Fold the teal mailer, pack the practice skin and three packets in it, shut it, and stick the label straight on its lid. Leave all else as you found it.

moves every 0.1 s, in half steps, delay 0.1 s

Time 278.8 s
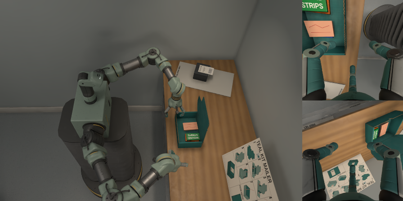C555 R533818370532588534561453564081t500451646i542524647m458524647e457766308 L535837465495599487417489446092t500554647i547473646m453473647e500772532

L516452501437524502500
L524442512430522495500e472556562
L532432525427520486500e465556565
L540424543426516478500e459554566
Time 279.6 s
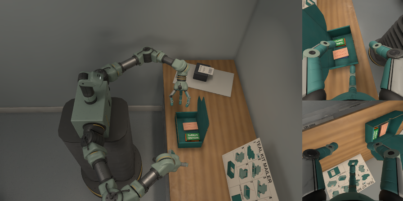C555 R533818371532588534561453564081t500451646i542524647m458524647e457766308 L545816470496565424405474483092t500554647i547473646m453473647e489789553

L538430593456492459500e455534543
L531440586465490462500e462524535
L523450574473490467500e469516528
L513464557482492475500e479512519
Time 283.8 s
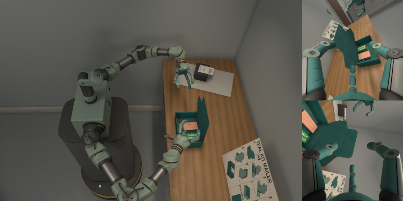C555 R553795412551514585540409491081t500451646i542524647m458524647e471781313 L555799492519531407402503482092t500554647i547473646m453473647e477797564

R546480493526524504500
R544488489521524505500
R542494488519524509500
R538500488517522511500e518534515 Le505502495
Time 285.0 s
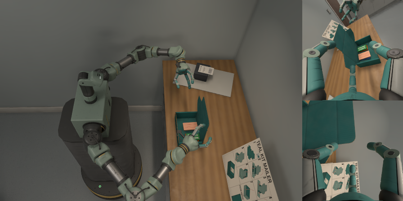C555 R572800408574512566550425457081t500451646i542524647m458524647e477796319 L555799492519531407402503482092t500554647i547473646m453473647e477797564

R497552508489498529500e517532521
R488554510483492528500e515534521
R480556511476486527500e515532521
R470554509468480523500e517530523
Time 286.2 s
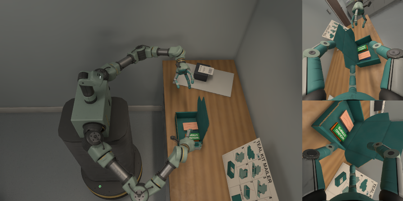C555 R557824408539564566574435520081t500451646i542524647m458524647e483810327 L555799492519531407402503482092t500554647i547473646m453473647e477797564

R452508480474452496500e511518520
R455506477477452494500e511516520
R457504477479452493500e511516520
R459504475481452491500e509516518
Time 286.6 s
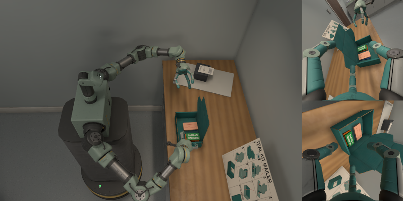C555 R549826405523573564562439548081t500451646i542524647m458524647e484813329 L555799492519531407402503482092t500554647i547473646m453473647e477797564

R461502476483454489500e509516518
R466500474486456488500e509516518
R470500475488458488500e509514518
R474500474490460488500e508512515
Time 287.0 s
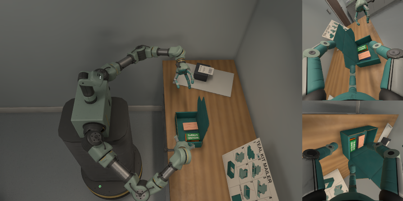C555 R543827400511578561542441568081t500451646i542524647m458524647e485815332 L555799492519531407402503482092t500554647i547473646m453473647e477797564

R477500476490462488500e508510515
R481500479492464487500e508510515
R483500479494468487500e508510515
R485500479494470489500e506510513
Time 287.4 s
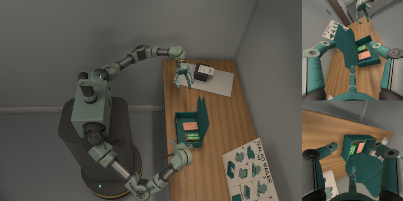C555 R539827396503581559522442579081t500451646i542524647m458524647e485817333 L555799492519531407402503482092t500554647i547473646m453473647e477797564

R489500482496474489500e506508511
R490500484496478489500e506506511
R492500487497482491500e505506509
R494498489497484493500e505504509
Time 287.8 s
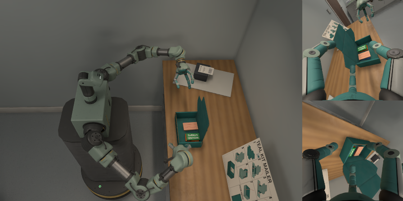C555 R538828393500582557506443582081t500451646i542524647m458524647e485819334 L555799492519531407402503482092t500554647i547473646m453473647e477798564

R493498491499488496500e505504509
R495498493499492496500
hold
hold
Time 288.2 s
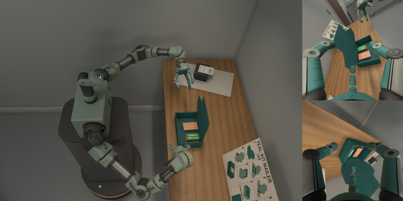C555 R537828392499583556499444583081t500451646i542524647m458524647e485820335 L555799492519531407402503482092t500554647i547473646m453473647e477797564

R498498500500498500500
hold
hold
hold
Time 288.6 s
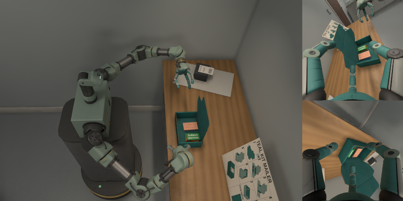C555 R537828392498583556498444583081t500451646i542524647m458524647e486820335 L555799492519531407402503482092t500554647i547473646m453473647e477797564

R526516530t500506500i495497500m505497500e522504530 L539494486t500495500i495503500m505503500e543506456
R555534559t500512500i489494500m510494500e540514565 L581492472500498500500t500489500i490506500m510506500e579510411
R575548579500500498500t500512500m510494500 L609490463t500488500i490506500m510506500e602506378
R578550581t500512500i489494500m511494500 L615494462t500488500i490506500m510506500e603490360
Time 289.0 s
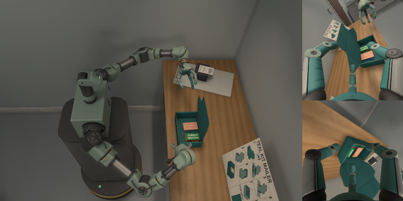C555 R542831398498583556498444583067t500459646i536521647m463521647e488820339 L563798490519531407402504481078t500547647i541476647m459477647e482798559

R569560574t500501500i498499500m502499500 L596502446t500488500i490506500m511506500e591488360
R558576566t500510498i487493496m513493496 L569512422t500488500i490506500m511506500e574498368
R541572549t500503500i496498500m504498500 L540516423t500497499i496502499m505503499e548506398
R520548529t500509498i488493497m512493497 L519512446t500491497i488507496m512507496
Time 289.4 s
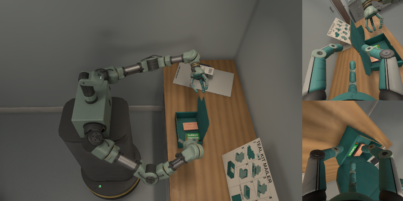C555 R555842410498583556498444583046t500468646i526515645m473515645e495825356 L579799481519531407402503481051t500532647i530483647m471483647e498797538

R506520511498502498500t500519493i478487489m523487489 Lt500498500i498501500m503502499
Rt500503500i496498499m504498499 Lt500491498i491505498m510506497
Rt500494503i508505504m492505504 Lt500502502i502499502m497498502
Ri515509507m485509507 Lt500502501
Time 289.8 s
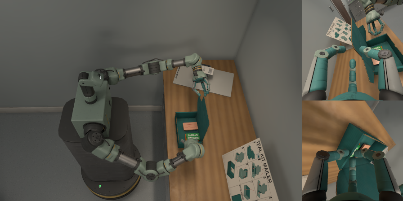C555 R556847412499583556498444583018t500479643i513508641m487508641e496829362 L581800476519531407402503481036t500527645i523487645m479488645e500799531

hold
Rt500495501i506504501m494503501 L496498497
R498498500t500495500i505503500m495503500 L496500489
R498498500 L497502483
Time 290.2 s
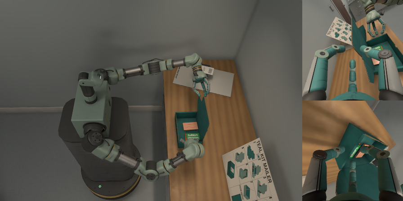C555 R557847412499583556498444583046t500468647i526516647m474515647e496829362 L581801476519531407402503481043t500530646i526485646m474485647e500799531

R498498498i503501500 L496504475
R498500498 L496506473
L496506473
R500500498 L498506473
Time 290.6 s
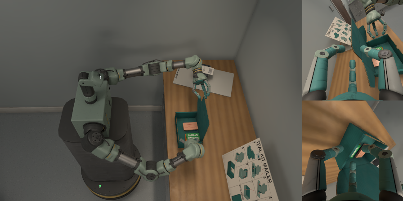C555 R557847412499583556498444583052t500465647i530517647m470517647e496829362 L581802472519531407402503481044t500530646i526485646m474485647e501800530

R500498498500498500500 L498506475
L498504475
R498498500 L497502483
hold
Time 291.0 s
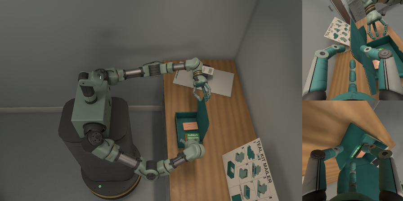C555 R557847412499583556497444583053t500465647i530517647m470517647e496828362 L582803468519531407402503481044t500530646i526485646m474485647e501801528

L494498497
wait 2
Li499500500m501501500
R496502499 Lt500495500i496502500m504503500
R496510499
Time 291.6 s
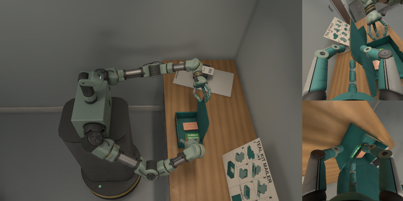C555 R557848412498583556497444583053t500465647i530517647m470517647e496829362 L582803468519531407402503481043t500530646i525485646m475485647e501802528

R498514500 L494496499i496502500m505503500
R498516500 L492496499t500495500i496502500m505502500
R498516500 Li496502500m505502500
R496516499 Lt500495500i496503500m505502500
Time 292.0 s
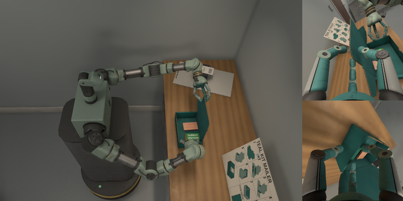C555 R557850412498583556497444583053t500465647i530517646m470517647e495830363 L581803467519531407402503481031t500523646i521488646m480489647e501802528

R496514499 Lt500495500i496503500m505503500
Lt500495500i496503500m505503500
Rm500498500 Lt500495500i496502500m505503500
Ri501497501 Lt500495500i496502500m505503500
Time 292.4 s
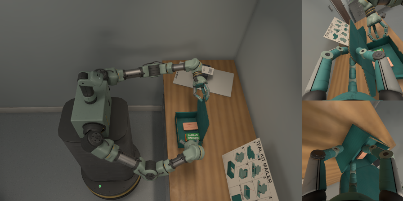C555 R557851412499582557497443582054t500465647i530520646m470519646e495831363 L581803467519531407402503481019t500517646i516491647m486491647e501802528

Rm500497500 Lt500495500i496502500m505503500
Ri500496501m500496500 L496498499t500495500i496502500m505503500
Ri501495501 Lt500495500i496503500m505503500
L496498501501500496500t500495500i496503500m505503500
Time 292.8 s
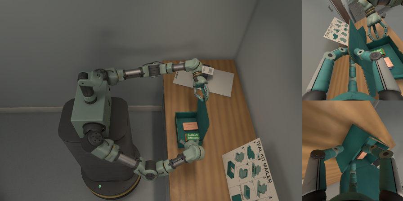C555 R557851412499582557497443582054t500465647i530520646m470519646e495831363 L581803467519531407402503481008t500512647i512493647m491494647e501802528

Ri501495501m500495501 L492498501503504480500t500501500i495503500m505504499
Ri501495501 L488500500508510461500i495503500
Ri501494501 L484500499510514447500i494504499m502502498
L484500499511514441500t500492496i493505495m508505495
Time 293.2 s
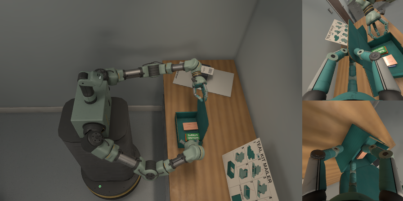C555 R557851412499582557497443582053t500465647i530519646m471518647e495830363 L580803467520531407403517484004t500513647i508495648m494496648e500804529

Rm499495500 L482502499512514439500t500480489i479513483m522513483
L482504499512514439500t500470481i468519469m533519469
L480508501514514439500t500469479i466521465m535520464
Ri501494501 L478512501514514439500t500470479
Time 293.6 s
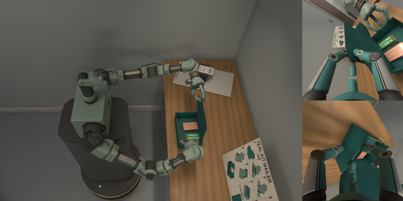C555 R557851412499582557497443582053t500465647i530518647m470518647e495831363 L577803467523529407414550494000t500510646i505494646m496498646e498809531

L478516501514512437500i469523467
R498514500 L478524501514510437500
Rm499495499 L482530501516510438500i471524469
Ri502494500 L484536501516510438500
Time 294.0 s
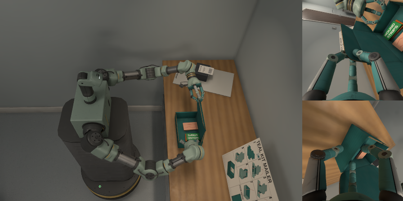C555 R557850412499582557497443582053t500465647i529518647m470517647e495830364 L573804467527527407437578504000t500509646i503493645m495498646e495816533

Ri503494500 L488540502518510438500
Rm500496499 L491542503518508440500
L494542501520508440500t500473480i469523468m536520463
L496542501522508441500t500472480m535521464
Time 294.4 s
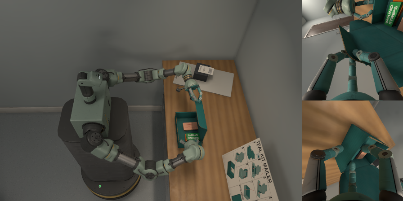C555 R557851412498582557497443582053t500465647i529518646m470517646e495830364 L571808467531524408469594514000t500508646i504493645m496497646e491825533

L498542502524506441500
Ri503493501 L502540500525504443500
L504540501527504444500
Rm500497501 L508542501529502444500
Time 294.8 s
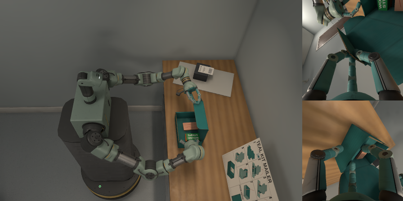C555 R557851412498582557497443582053t500465647i530518646m470517646e495830364 L571813467537522410504597525000t500509646i504494645m495496647e488832531

L512544500531500446500
L514544500530498448500t500471478
L512536500524498465500
Ri503493500 Lt500470478
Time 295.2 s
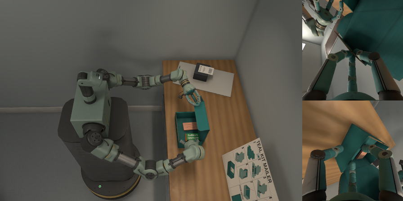C555 R557850412499582557497443582053t500465647i530518647m470517647e495830364 L573817467544522413535585539000t500510647i504494645m495495647e486837528

hold
hold
hold
Rm499498500 L502520500508500501500
